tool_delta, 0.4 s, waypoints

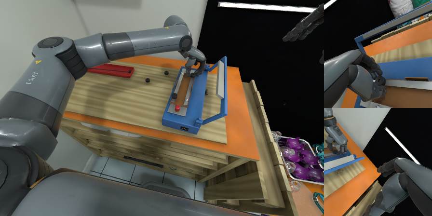R 389 161 330, 0 100 0, -7 0 100, 96, tips 17 -13 122, 29 106 123, 6 107 125, -18 107 121. L 150 369 488, 0 100 0, -96 0 -29, 26, tips 17 -25 123, 25 -68 124, 6 -68 125, -13 -42 58. Base. Camera 482, 0 80 60, 100 0 0

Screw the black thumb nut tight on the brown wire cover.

R499500500t500500500i500500500m500500500r500500500 L501498501500500413501t500499500i500499500m500500500r500501508 B500500500
